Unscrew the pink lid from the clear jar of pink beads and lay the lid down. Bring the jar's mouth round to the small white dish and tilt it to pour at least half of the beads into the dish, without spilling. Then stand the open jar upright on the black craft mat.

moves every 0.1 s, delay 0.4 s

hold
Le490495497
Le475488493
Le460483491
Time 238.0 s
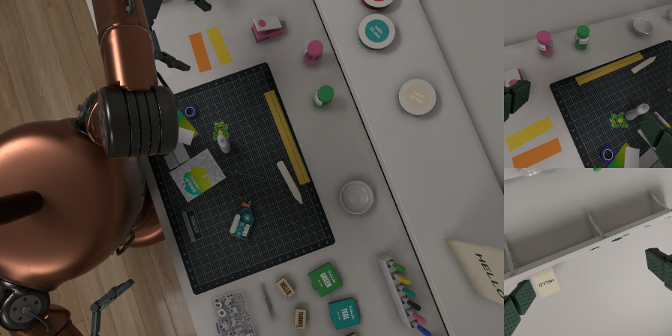C585 R455674195576507565436493576138e409748115 L471691342565573480468503405138e461623277

Le455482491
Le462486493
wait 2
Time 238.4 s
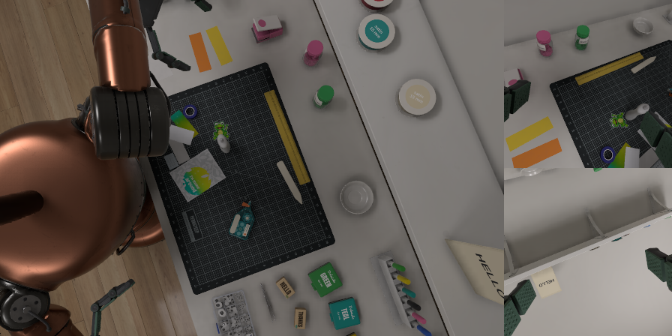C585 R456674195576507565436493576138e409748115 L471691342565573480468503405138e458622276

hold
hold
hold
R503501504502500504497 L511504503500498499496e521508502
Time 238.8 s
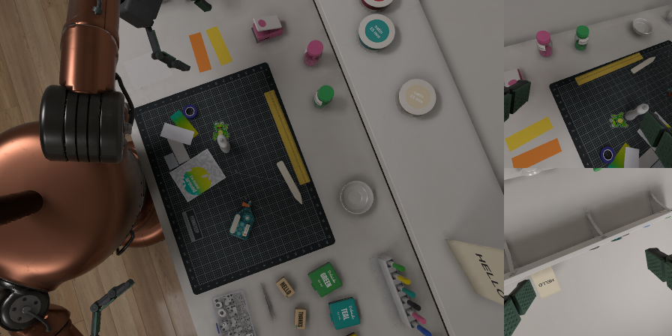C585 R455674195576507565435493576138e409748115 L471691342565573480468503405138e445616274

R507503508504500508491 L524509506499495497491e544518505
R514506513507501514500 L539518510499493496500e565529508
R518508516509502517492 L549525513499491495493e562531508
R519508518510502520500 L552531515499491495500
R519509519510503520493 L553534514499490494493
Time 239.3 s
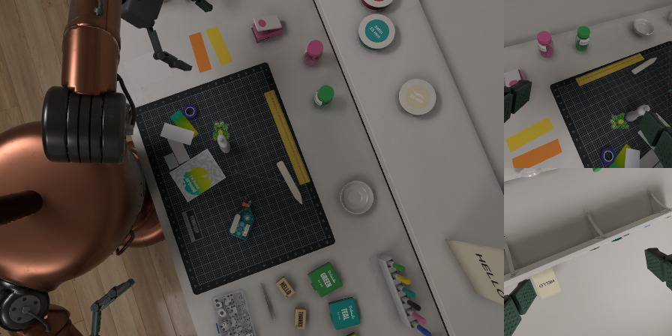C585 R456674195576508565436491576135e409747115 L472692342566573481469503405134e446617274

R519510519510503521500 L552538514499490494500
R520512519510504521493 L552540513499490494493
R520512519510504521500 L550542513499491495500
R520512520510505520492 L549543512499491495493
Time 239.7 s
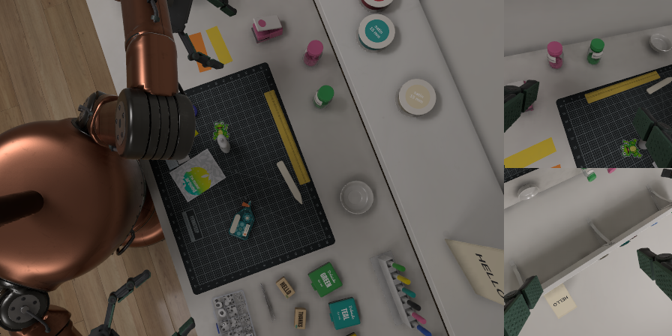C585 R462676201574516565441471575123e413743115 L488700346571570486478503402122e466626276

R521512520510505520500 L548544512500490495500
R520513520509506520493e522488514 L547545511500490494493
R520512519509506520500 L545546511500490494500
R519512519509506520496 L544548511499489494491
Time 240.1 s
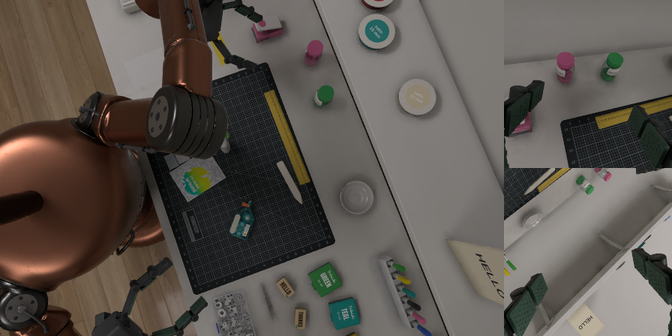C585 R468680207572526564454449573112e419736117 L505713350576565493489503401112e476634279

R517510516507506517500 L542549511499488494500
R513508512505505513500 L540548509499488494492
R507505507503503507500 L532541507499489494500
R503502504 L523532505499490495500
